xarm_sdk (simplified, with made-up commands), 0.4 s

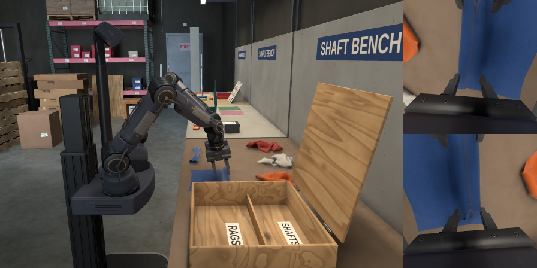R 508 -67 860, 18 -1 -98, 98 0 18, 48. L 507 76 861, 18 1 -98, -98 -2 -18, 48. Base. Camera 410 -1435 1374, 0 97 -23, 100 -1 -1
right.set_servo_cartesian([508.0, -67.0, 860.2, 169.7, 0.3, 89.8])
right.set_gripper_position(369)
left.set_servo_cartesian([507.0, 75.8, 860.8, -169.6, 0.2, -89.1])
left.set_gripper_position(368)
base.move(0.0, 0.0, 0.0)

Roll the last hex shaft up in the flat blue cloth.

right.set_servo_cartesian([537.5, -66.7, 850.2, 186.0, 0.2, 89.8])
left.set_servo_cartesian([537.7, 76.2, 850.8, -185.9, -0.2, -89.3])
base.move(-0.1, -0.1, 0.0)
